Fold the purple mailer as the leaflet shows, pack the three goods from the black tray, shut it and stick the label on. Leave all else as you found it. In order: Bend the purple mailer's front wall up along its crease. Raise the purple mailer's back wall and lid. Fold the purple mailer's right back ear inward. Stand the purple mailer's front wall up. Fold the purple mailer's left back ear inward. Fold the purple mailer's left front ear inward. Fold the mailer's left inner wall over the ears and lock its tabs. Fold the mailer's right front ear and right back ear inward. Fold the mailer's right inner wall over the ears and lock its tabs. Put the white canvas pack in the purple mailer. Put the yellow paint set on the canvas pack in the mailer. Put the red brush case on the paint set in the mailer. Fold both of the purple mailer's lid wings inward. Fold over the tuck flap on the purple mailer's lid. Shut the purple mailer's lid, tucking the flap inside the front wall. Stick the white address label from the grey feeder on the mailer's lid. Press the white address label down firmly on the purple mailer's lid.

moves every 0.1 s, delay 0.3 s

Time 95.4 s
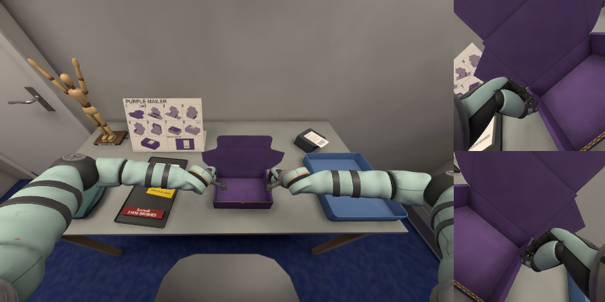C548 R550641331486599500501500600000t512535603i518542605m503541605e619567281 L492641331514599500499500400000t512463604i518456605m504459605e416573295 E500545

hold
R500505499500499501500 L501505498
R501511499 L502510498500499500500
R501510499500499500500e497504501 L501509498
R501507499e497502502 L500506498
R500505499 L500505499
R499505499 L500505499
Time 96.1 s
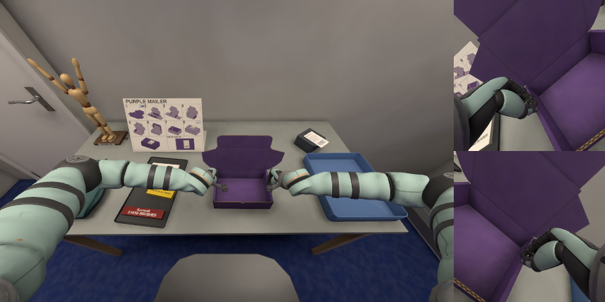C548 R551645331485599500500500600000t512535603i518542605m503541605e619569281 L492645331514599500500500400000t512463604i518456605m504459605e417575294 E500545

R499506499 L499506498
R500508498t501507498i499495498m500499500 L499508498t501492497i500506498m500501500
R500510498t502517493i498488495m501496499 L500510499t502482492i499513495m500505498
R500512499t504526486i497481490m501493496 L500512499t504473485i498519490m500508496
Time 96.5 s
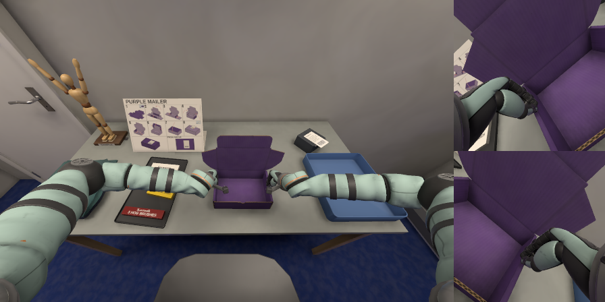C548 R551647332486599500499500600000t512535603i518542605m503540604e618570282 L492647332514599501500501400000t512463604i518456605m504460604e418577294 E500545

R500513500t504526486 L499512500
Rt504524487 Lt504475487
R500512502 Lt505478488i498516492
hold
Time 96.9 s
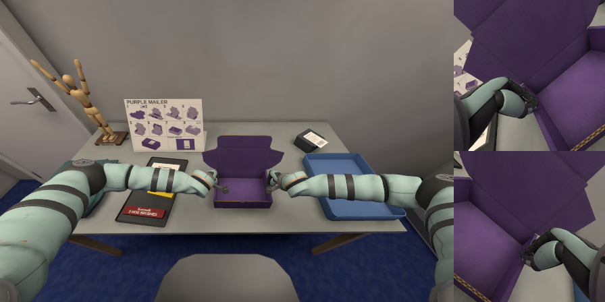C548 R551647333486599501499499600000t512538602i518540605m504540603e618571284 L493647333514599501500501400000t512458602i519459604m503462602e418578296 E500545

Lt505479488
hold
R500510502 L498509503
R500501502 L498499503
R500490499t504523488i497484491m500493497 L498487500t505481488i498516491m501504499e495491502
R499480486t503507498i499498499m499506503 L499478485t502496498i499502499m500493503e492489501
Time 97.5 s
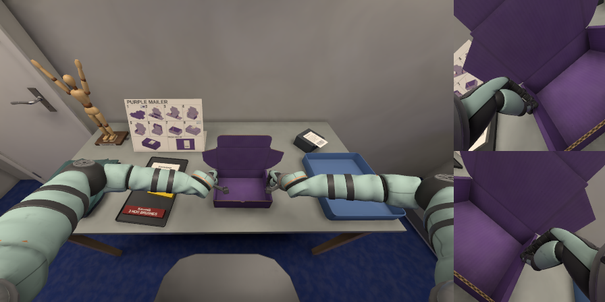C548 R551647333486599501499499600000t512539602i518540605m504540603e618571284 L493647333514599501500501400000t511456602i518459605m503463602e418578296 E500545

R501477472501500501500t502502500i499499499m500502501 L496478471t501530506i502474504m499472507e489493497
R510478472502502505500t502487502i500511501m500508501 L480485480t501548504i502457501m499455504e480490493
R520481484502504510500t501481502i501515500m500515501 L463494500500501502500t500546503i501463500m498456502
R527484497501506513500t501478502i501517501m500519501 L455500516500502503500t501534496i499474495m502475498
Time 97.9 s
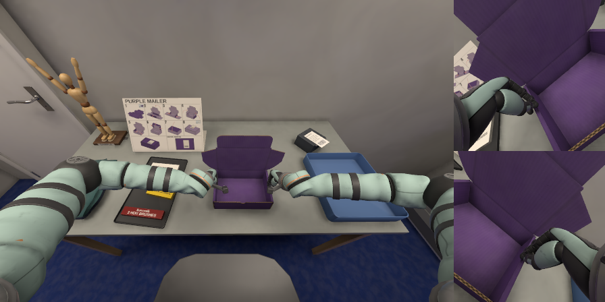C549 R551642326485599499499501600000t511540602i518542605m503543604e622566277 L492641326514599500500500400000t511455601i518457605m503460603e414574292 E500545

R531486506501507515500t500484501i499515500m500515500 L454504524500502503500i498488497m502487497
R533487509502507516500 L453504526500502502500e477482489
R534487507503507516500 L453503525500502502500m501496499e480482489
R533486505503507516500i500501500 L454503523500502503500t500502500e484485490
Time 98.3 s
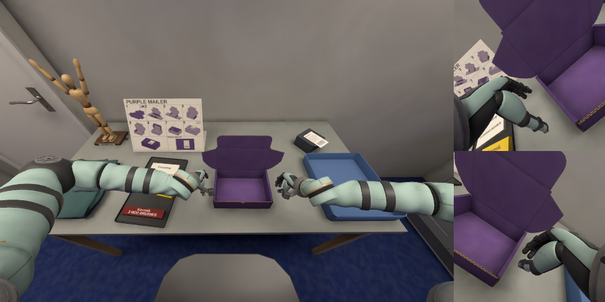C548 R560634323470595504507498600024t512521605i519558606m503559606e632559266 L476640329511599501498501400076t513504605i519416606m502415607e402568289 E500545

R532486506503507516500 L454502523501501503500e487487491
R532487506502507516500 L453503523501501503500e489490492
R530487506502506515500 L453503524501502503500e492488495
R518492503502504510500 L453504524501502503500
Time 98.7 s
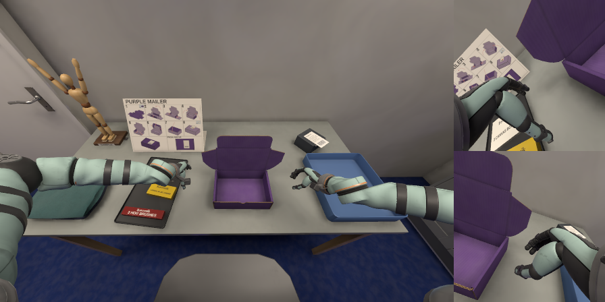C548 R575628327448585511518498598036t512515605i518564605m503564605e638552253 L455642339507600500495500400081t513511603i518411604m504410605e394560283 E500545

L454503524500501502500
R499499500500500500500 L454503523500501502500
L457502522501502503500
R499499499 L474501513
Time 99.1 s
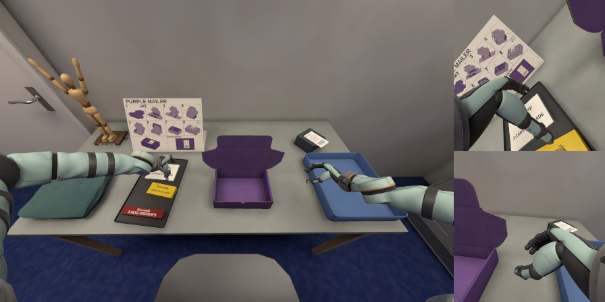C548 R584624329435574517525500597036t512515605i518563606m503564605e640552247 L434644350503600500493501400081t513511603i518411604m504410605e391555282 E500545

L492499504
hold
hold
hold
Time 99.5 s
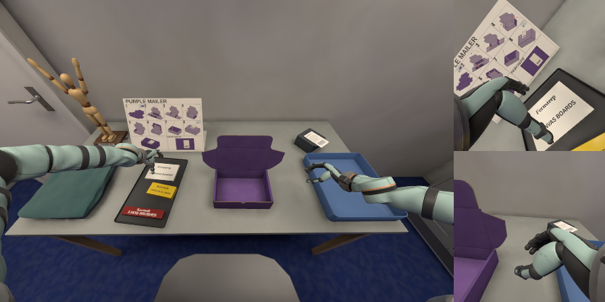C548 R584624329435574517525500597036t512515605i518563606m503564605e640552247 L419645358501600501491501400081t513511603i518411604m504410605e393554283 E500545

hold
Lt500501500i500499500
Lt500506498i500493497m500496498
Lt499513494i500487493m500489494
Lt500517489i500483488m500486491
